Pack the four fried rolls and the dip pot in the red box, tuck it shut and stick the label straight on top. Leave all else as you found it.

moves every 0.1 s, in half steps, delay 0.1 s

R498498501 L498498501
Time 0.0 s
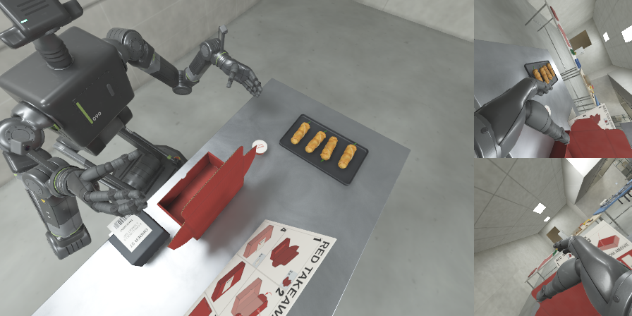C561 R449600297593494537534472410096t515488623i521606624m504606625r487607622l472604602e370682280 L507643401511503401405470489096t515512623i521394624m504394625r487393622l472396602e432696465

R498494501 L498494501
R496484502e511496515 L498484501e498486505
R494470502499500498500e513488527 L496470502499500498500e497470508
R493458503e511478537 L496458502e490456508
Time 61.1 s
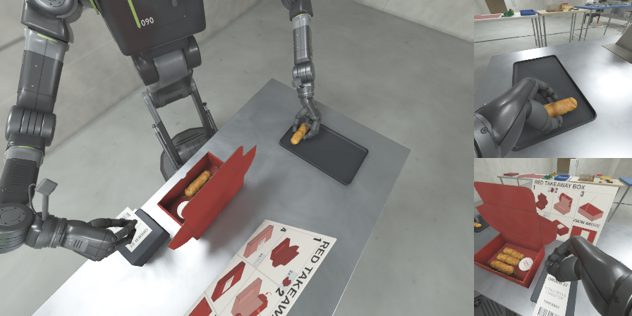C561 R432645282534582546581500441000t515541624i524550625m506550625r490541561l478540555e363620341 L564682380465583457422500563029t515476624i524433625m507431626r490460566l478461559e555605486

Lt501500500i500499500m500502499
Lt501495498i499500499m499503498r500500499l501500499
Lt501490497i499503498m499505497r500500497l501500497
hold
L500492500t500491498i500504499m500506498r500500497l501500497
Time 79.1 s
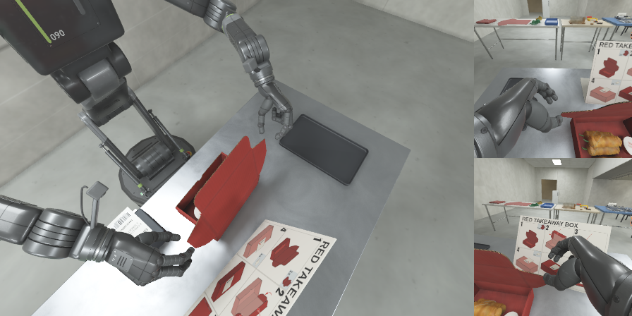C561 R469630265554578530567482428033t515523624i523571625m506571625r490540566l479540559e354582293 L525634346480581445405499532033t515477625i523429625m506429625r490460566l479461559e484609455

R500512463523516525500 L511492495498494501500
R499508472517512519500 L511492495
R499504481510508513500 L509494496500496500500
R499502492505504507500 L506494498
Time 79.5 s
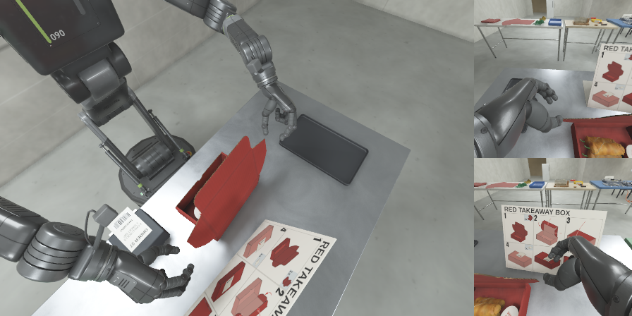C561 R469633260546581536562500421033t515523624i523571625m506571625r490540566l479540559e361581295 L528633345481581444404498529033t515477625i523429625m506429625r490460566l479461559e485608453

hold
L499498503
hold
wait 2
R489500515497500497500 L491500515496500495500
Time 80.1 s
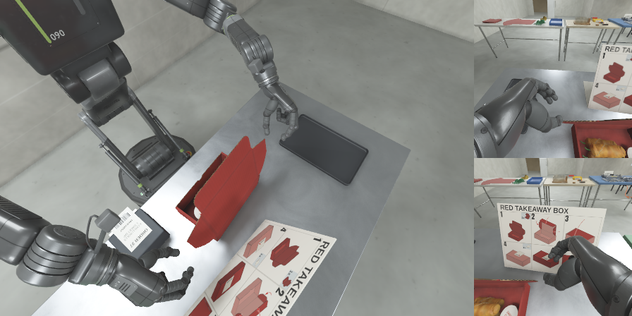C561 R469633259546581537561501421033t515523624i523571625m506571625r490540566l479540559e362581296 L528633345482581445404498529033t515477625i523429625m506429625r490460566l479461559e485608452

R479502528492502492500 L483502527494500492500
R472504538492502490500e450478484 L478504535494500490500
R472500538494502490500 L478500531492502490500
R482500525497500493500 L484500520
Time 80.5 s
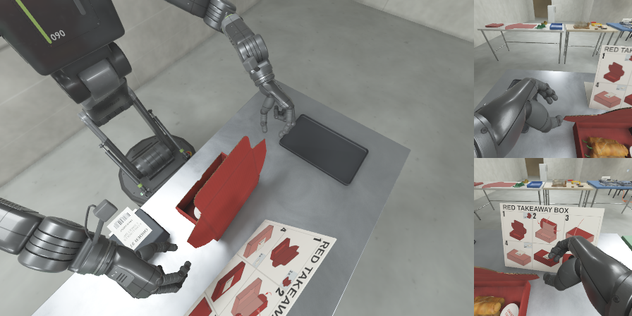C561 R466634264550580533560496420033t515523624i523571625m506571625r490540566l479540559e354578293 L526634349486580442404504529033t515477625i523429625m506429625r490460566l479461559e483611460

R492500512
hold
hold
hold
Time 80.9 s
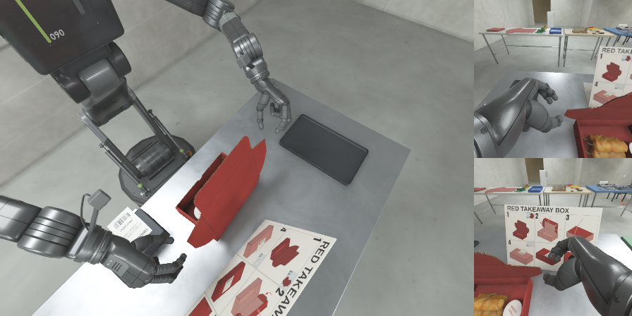C561 R465634265551580532560494420033t515523624i523571625m506571625r490540566l479540559e353577293 L525634351487579441405506529033t515477625i523429625m506429625r490460566l479461559e483611462

R505502513t500505500i500496500m500496500 L492502492t500494500i500505500m500504500
R514508524500502500500 L485510480499498498500
R526516537500504500500t500505500i500496500m500496500 L476518464500496500500t500494500i500505500m500504500
R531520539500506500500t500505500i500496500m500496500 L473522457500494500500t500495500i500505500m500504500
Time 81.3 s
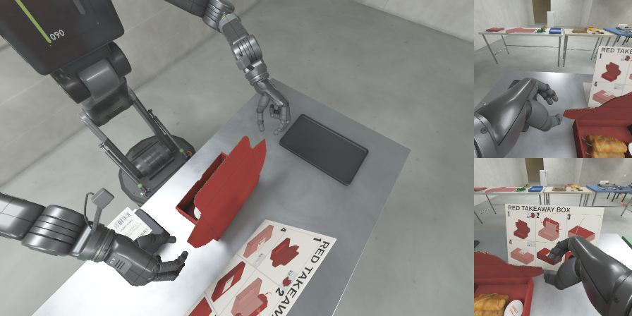C561 R467635268552579532560494420025t515527624i523567625m506567625r490540566l479540559e355577293 L523635348487579440404507529024t515472625i523433626m506433625r490460566l479461559e482613458

R531520537t500504500i500496500m500496500 L476518458t500495500i500505500m500504500e492512460
R523516529t500504500i500496500m500496500 L481514469t500495500i500506500m500504500
R512508519500502500500t500504500i500496500m500496500 L489506483499498498500t500495500i500506500m500504500
Rt500504500i500496500m500496500 Lt500495500i500506500m500504500
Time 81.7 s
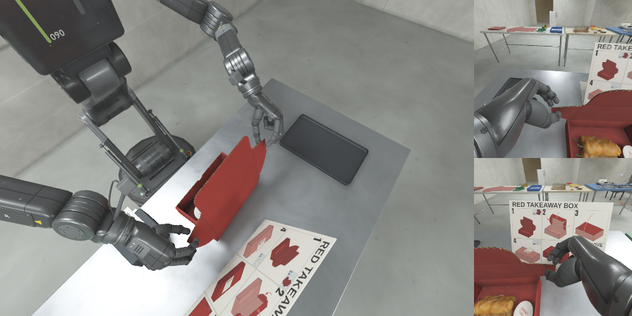C561 R473639274552579531558494418014t515533625i523562625m506562625r490540566l479540559e359579295 L519639341489579440404506526011t515466625i524441626m506438625r490460566l479461559e481615453

Rt500505500i500495500m500496500 Lt500495500i500506500m500505501
Rt500505500i500495500m500496500 Lt500495500i500506500m500505501
Rt499505500i500495500m500495500 Lt500494500i500505500m500505500
Rt499505500i500495500m500495500 Lt500498499i500502499m500502499
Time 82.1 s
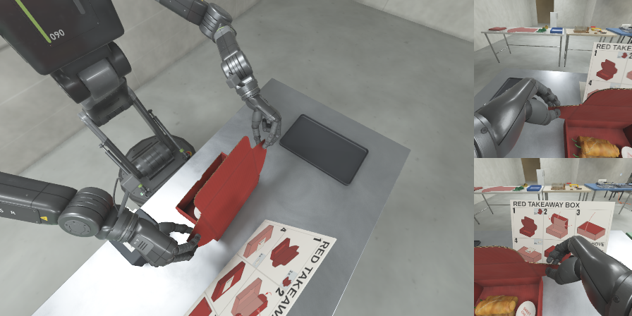C561 R473639275552579531557494418005t516538625i524557625m506558625r490540566l479540559e359579295 L519639341489579440404507526002t515462625i524447626m506443626r490460566l479461559e480615452

Rt499500500i500495500m500501500 Lt500493497i499503498m500504497r500500499
Rt500504499i500499500m500499499 Lt501489496i499504498m499506497r500500497l501499498
R497498503500502500500t501508497i499499499m500496498r500500498l500500499 L496498502500498500500t501489496
R496498506500506500500t501510497i499498499m500494498r500500497l500500497 L495498504501494502500r500500497l501500497
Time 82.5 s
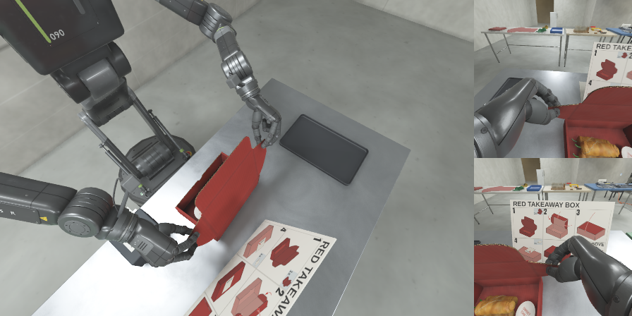C561 R473639275553579530557494418000t515540624i523553625m506557625r490540566l479540559e359579295 L519639340489579440404507526000t515460624i524449625m506444626r490460564l479461558e480615452

R493500509500514500500i499498498r500500497e491508499 L492500506501486502500t501491497r500500497l500500497
R490500513502524499500i500497499m500494498r500500497l501500497e487518499 L485500506501476502500
R487502516502532499500r500500497e489526500 L481502506499468503500i499503499r500500497l500500498
R486502519504538498500m499494497r500500497l501501498 L477502507499462503500l500499498
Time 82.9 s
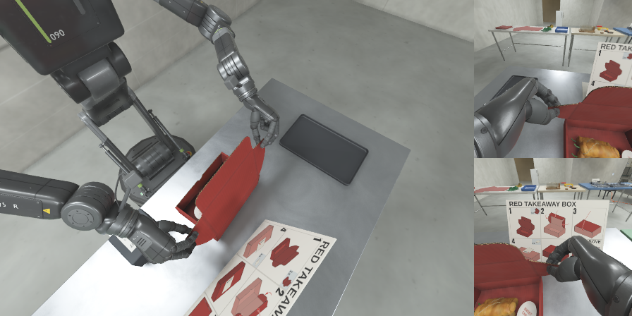C561 R472640276555579525548494412000t515541624i523553625m507557626r490540563l479540556e357582294 L517640341495579439401506515000t515460624i524449625m506443626r490460561l479461555e479618451

R491500521504540500500r500500497l500500498 L477500503500460504500r500499497l500499498
R498496522506542504500 L479498496502458506500
R505494528505540507500t502508497i499499499m500493497r500501497l500500498 L475496487503460507500m500506497r500499498l500499498
R507494538504538505500 L468494481502460506500
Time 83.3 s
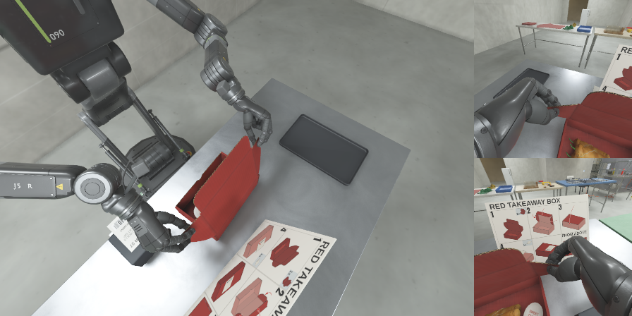C561 R470640279559580510520498402000t514542624i524553625m506557626r490540559l479540553e359586295 L514640341510580441401502486000t514459624i523449625m506443626r490459558l478459552e474622443

R507498549503534503500 L457498479502464504500
R507502558501528497500t502506498i499495498r500501499l500501499e542510517 L447502477500472500500t502493498i499505498m500504498r499499499l500499499e472510442
R506506560498522496500 L444506476497480497500m500502499e474510454
R505508559498514494500i499494498m499498499r500501499l500501499 L450510478496486495500r500499499
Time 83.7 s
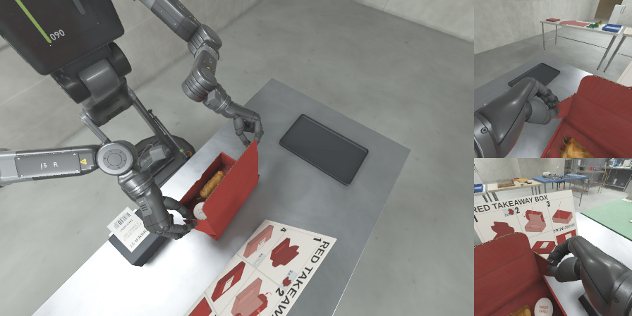C561 R471640286560580500501498400000t516541624i524556626m506553624r490541557l478541552e366588298 L508640338520580443405501467000t516460624i524445626m506447624r490458556l478458551e469625433

R506508545498506494500m500501501r499501499l500501499 L460510482496492495500t499493497m500501500r500499499
R506506530t497507498m500500501 L475506487
R506504519500498500500
Rm500499499r500501499
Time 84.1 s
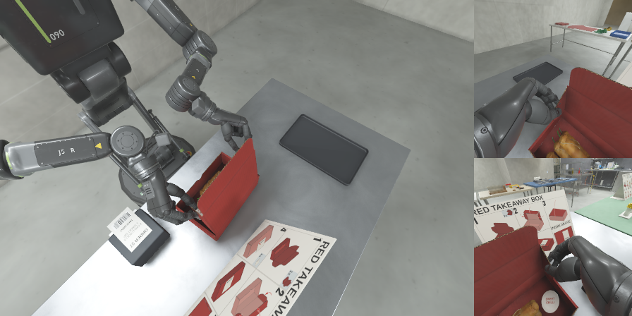C561 R471641291563578494495496400001t519540625i524560627m506552624r490542556l478542551e368590299 L503641336527578443408503461002t519462625i525442627m506448624r490457556l478458551e467626429

Lt495491497
R507502512
Rt495507497
R505502513
R498508520499494498500 L483506501497506499500
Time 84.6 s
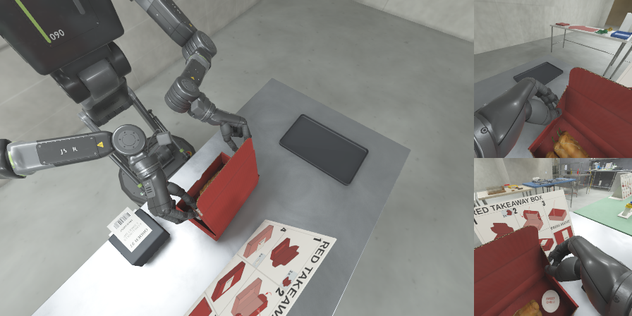C561 R471641291563578493494496400001t519539625i524560627m506551623r490543556l478542551e368590300 L503641336527578443408503460002t519462625i525442627m506448624r490457556l478458551e467626429

R486516528498494494500t494507497 L473514507496506495500t494491497i498510497
R472526538494496492500 L459524517494508490500
R464530543493496488500e476528499 L453530522490508487500
R459536547490496487500e474530500 L450534525490508487500
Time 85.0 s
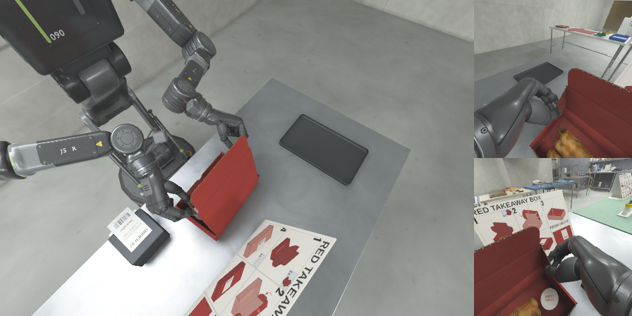C561 R467644294566575490493493400002t517539625i524561627m506551623r490543556l478542551e364594299 L499644339530575441408507461003t518463625i525442627m506448624r490457556l478458551e464631435

R460536545490496487500e471540503 L452534524488506488500
R460538545491496489500e467556509 L452536524490506487500
R461540542493498488500e463566515 L452538524491508489500
R460540540491498489500e463566520 L454538526491508489500
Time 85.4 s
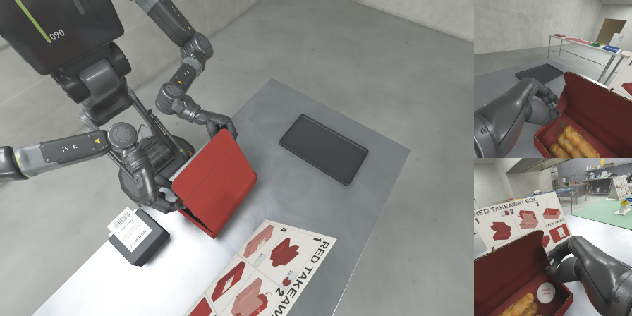C561 R459650300572567485491487401003t516539625i524561627m506551623r490543556l478542551e358603300 L491650344536567435409513462003t517463625i525441628m506448624r490457556l478458551e461636443

R462542540491498489500e461568525 L457542527491506489500
R462544538491498489500e460566528 L460544528490506487500
R463548535491498489500e458564530 L461546527490506487500
R466544532491496489500e460558530 L467542525493506488500
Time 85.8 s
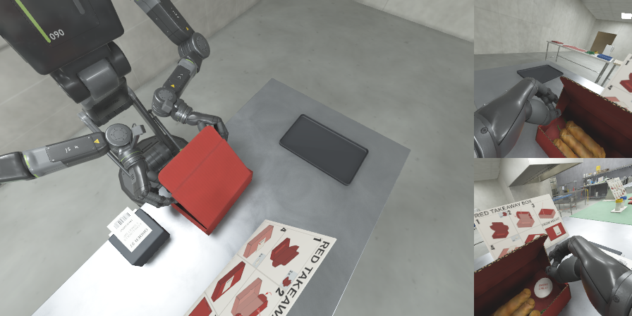C561 R452657306578559480489482402003t516538625i524561627m506551623r490543556l478542551e350616305 L484657349541559431409518462003t516463625i525441628m506448624r490457556l478458551e457640450

R472536527492498490500e465550530 L471536519494506490500
R482524518e476534521 L481522512
R492514512497498499500 L487512505
Lt498492498
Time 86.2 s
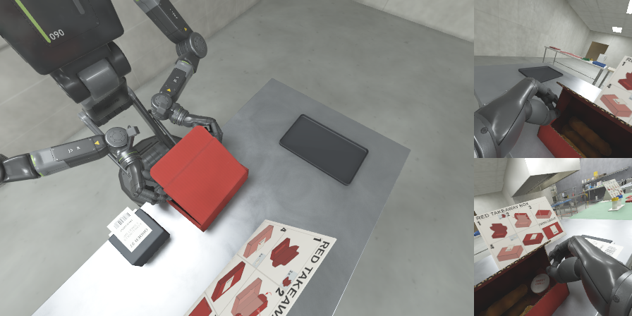C561 R447662309581553477487478403002t515538624i524561627m506551623r490543556l478542551e345623309 L481663353543554427410522463003t515463625i525441628m506448624r490457556l478458551e455641454

hold
hold
R503502507
R502502506502496504500t499505499i499493498 Lt499495498i499507498
R501500502502494504500t500501500i500499500e491500499 L500498500503504501500t500499500i500501500
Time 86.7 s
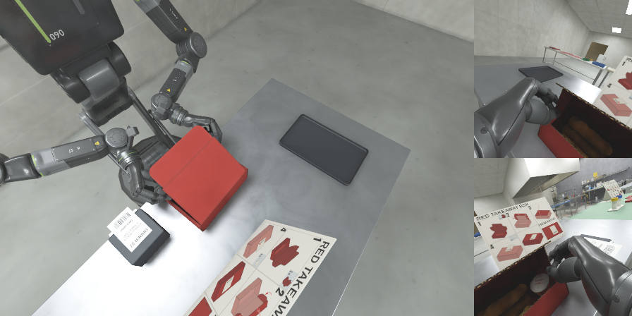C561 R447662309581553477487478403003t515538625i524561627m506551623r490543556l478542551e345623309 L480663353543554427410522463003t516463625i525441627m506448624r490457556l478458551e455641454

R499498498500494504500t500499500i500501500m500501500e485500500 L502496504503506501500t500501500i500499500m500499500
R496496495500494504500t500499499i500502500m500502500 L505494507504508500500t499501500i499499500m500498500
R490494498500494506500t499498499i500502499m500503500e479498496 L503492512504508500500t499502499i499498499m500497500
R479490507500492506500t499497500i500502500m500503500 L490490522504508500500t499503499i499498499m500497500
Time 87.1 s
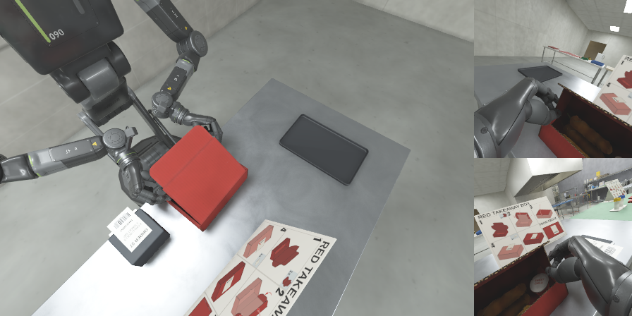C561 R446662308581555479490478403006t515537624i524563627m506553623r490543556l478542551e342623309 L481662354540555427409522466006t516465625i525439628m506447624r490457556l478458551e456640456

R467484520499490507500t500493500i499505499m500508501r500499502l500499502 L479484533506510504500t500506500i500492499m500492501r500501502l500501502e517488536
R455474527494490507500t500490500i499508498m500513501r500499503l500499503 L482478544509516507500t500510500i499491499m500486501r500501503l500501503
R447464524490488506500i499505499m500511502r500500505l501498506 L504474552513524510500t500510500i499492499m500486501r500502507l501502506
R445454514482484508500i500501500m500507501r500500505l500499504 L534474555516530513500r500500505l501501503
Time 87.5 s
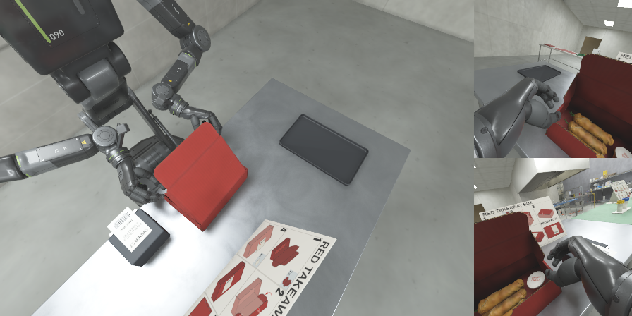C561 R439659312580558483497476403023t515529624i524569625m506564624r490542558l478541553e335620307 L478659360533560427406521475024t515472625i524431626m506436624r490458558l478459553e461636466

R450444506474480506500r500499503l500500502 L559474547517534515500i500499500r500501503
R456438503470478506500r500500502l500500502e448450474 L570476527516536517500t500501500r500500502l500500502e569406567
R466436508468478507500r500500502e458450476 L572480502516536517500i500501500r500500502e566410538
R485432515468478507500r500500502e474458480 L574484474517536519500r500500502
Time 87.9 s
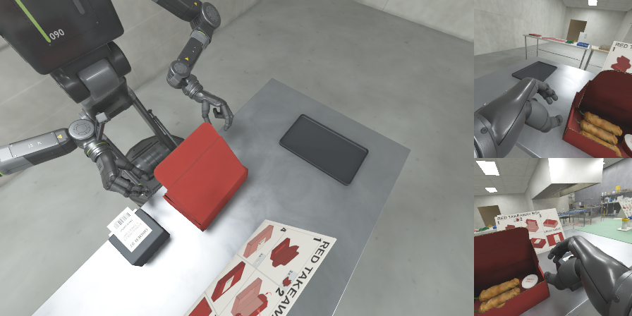C561 R430648313579559483511460409027t515526624i524569626m506568625r490541563l478540557e325612302 L487656367510570429401512498033t515477625i523429626m506430625r490459563l478460557e474620479

R504434524468478507500r500500502l501500501e494472485 L571488453517536519500r500500502l500500502
R519434531470478506500e510478487 L574488443517536519500
R530438535470478506500r500499501e523484488 L575490441518536518500r500500502
R537440537472480505500r500499501l500499501e532486489 L575488441518536518500l501501501
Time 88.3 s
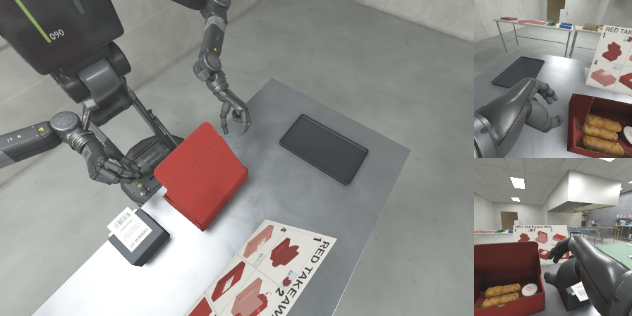C561 R431636318579559483525443422028t515526624i524569626m506568625r490541565l479540558e326607300 L500654359485577438403499522033t515477625i523430626m506430625r490459565l478460559e483608472

R542448539472480505500 L572490440518536516500
R548456538472480505500 L572490440516536517500
R555466538474480504500 L562494431515534515500
R560476536476482504500e561496496 L540500414512530514500
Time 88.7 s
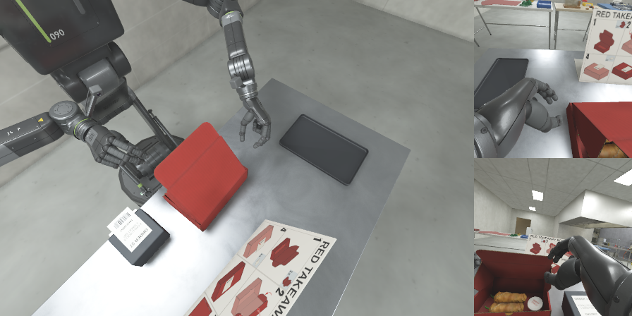C561 R440627325579559482537431438028t515526624i524569626m506568625r490540566l478539559e334606298 L514653348462580453411484544033t515477625i523430626m506430625r490459566l479461560e489599455

R563484537476484504500e566496498 L506514404511524511500
R563488537476484506500e568494502 L475524404507514506500
R560486536478484505500e561494505 L456530410
R549488529482486503500e549492503 L446534416
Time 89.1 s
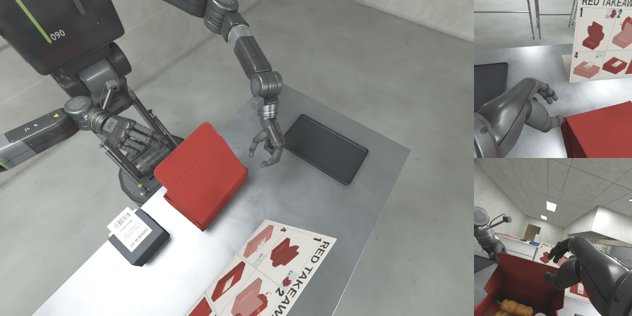C561 R452624332579558481545424454028t515526624i524569626m506568625r490540566l478539559e347605299 L515656331451579463420475554033t515477625i523430626m506430625r490459566l479461560e484600431

R535492522487490501500 L445534419
L446532418
R504496505 L451530425
R498496501500500500500 L461524443
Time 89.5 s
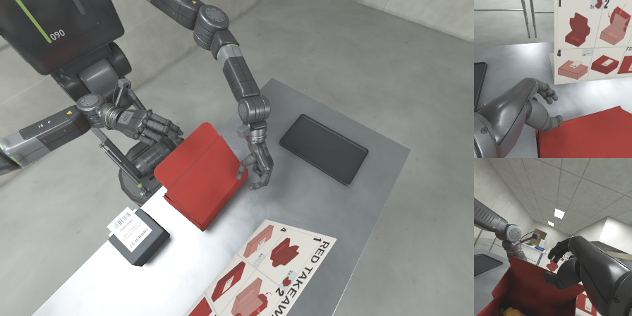C561 R459623335579558482549421462028t515526624i524569626m506568625r490540566l478539559e351604299 L505662315451579463420476554033t515477625i523430626m506430625r490459566l479461560e475602415

L472514464
L487504484
hold
L501498502
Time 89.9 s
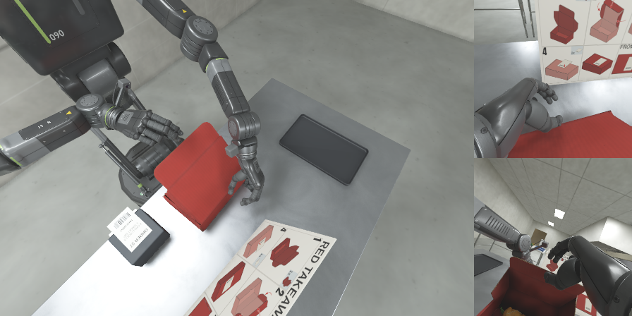C561 R458623335579558482549421462028t515526624i524569626m506568625r490540566l478539559e351604299 L501665308452579463419476554033t515477625i523430626m506430625r490459566l479461560e471603408

hold
R498498501
Rt500501500i500497500m500499500 Lt500497500i500503500m500501501
R503504497t500505500i500494500m500495500 L495500504t500494500i500507500m500504501
